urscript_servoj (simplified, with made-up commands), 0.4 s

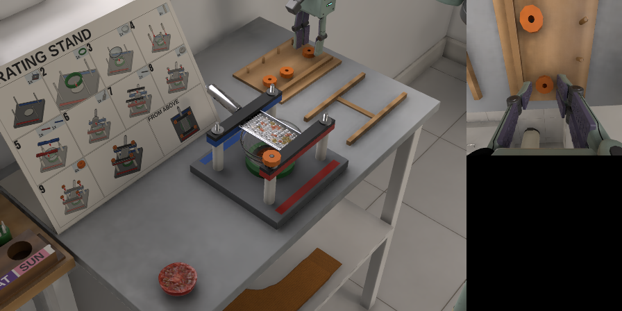R joints 46 97 -85 84 -84 96 -65, 802 -42 44, 0 0 -100, 97 23 0, 41. Torso joints 583. Base. Camera -204 772 882, 63 -38 -68, -51 -86 0
servoj([0.8074, 1.6911, -1.4771, 1.4577, -1.4621, 1.6779, -1.1370])
rq_move(168)
set_torso([0.583])
set_base([0.000, 0.000, 0.0000])

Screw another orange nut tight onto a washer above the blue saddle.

servoj([0.8101, 1.6727, -1.4941, 1.4665, -1.4779, 1.6581, -1.1341])
